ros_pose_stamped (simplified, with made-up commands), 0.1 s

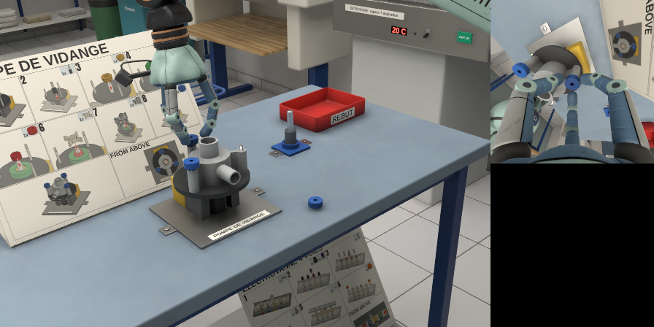R 534 279 132, -20 1 -98, 57 -81 -12, 30, tips 0 -23 147, 20 12 146, -20 12 147. Base. Camera -247 751 514, 72 -54 -44, -62 -78 -5
pose: {position: {x: 0.5342, y: 0.2789, z: 0.1324}, orientation: {x: -0.947, y: -0.305, z: 0.093, w: 0.033}}
gripper: {position: 0.0301}
thumb: {thumb_x: 0.0000, thumb_y: -0.0230, thumb_z: 0.1468}
index: {index_x: 0.0195, index_y: 0.0116, index_z: 0.1462}
middle: {middle_x: -0.0202, middle_y: 0.0120, middle_z: 0.1472}
base: {forward: 0.0000, left: 0.0000, turn_left: 0.000}

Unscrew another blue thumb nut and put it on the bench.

pose: {position: {x: 0.5342, y: 0.2790, z: 0.1323}, orientation: {x: -0.994, y: -0.054, z: 0.098, w: 0.008}}
gripper: {position: 0.0306}
index: {index_x: 0.0197, index_y: 0.0116, index_z: 0.1461}
middle: {middle_x: -0.0195, middle_y: 0.0115, middle_z: 0.1471}
